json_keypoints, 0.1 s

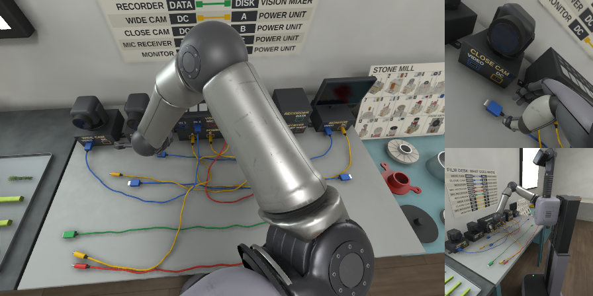R 541 -87 62, 10 12 -99, 72 -70 -1, 30, tips 12 18 104, 20 60 105, 5 60 105, -8 34 56. Base. Head -34 56. Camera 110 -41 626, 46 -31 -83, -56 -83 0
{"arm": {"points": [529.2, -100.7, 180.1, 523.6, -69.2, 61.8, 559.3, -103.9, 61.4], "thumb": [12.3, 18.0, 104.4], "index": [19.6, 60.3, 105.3], "middle": [5.1, 60.4, 105.4], "ring": [-8.2, 33.6, 55.6]}, "base": [0.0, 0.0, 0.000], "head": [-0.596, 0.977]}

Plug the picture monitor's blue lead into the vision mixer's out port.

{"arm": {"points": [536.4, -101.2, 170.4, 529.4, -70.1, 52.1, 566.6, -102.8, 51.7], "thumb": [12.4, 18.3, 104.4], "index": [18.8, 60.2, 105.2], "middle": [4.6, 60.0, 105.6]}, "base": [0.3, 0.0, 0.001]}
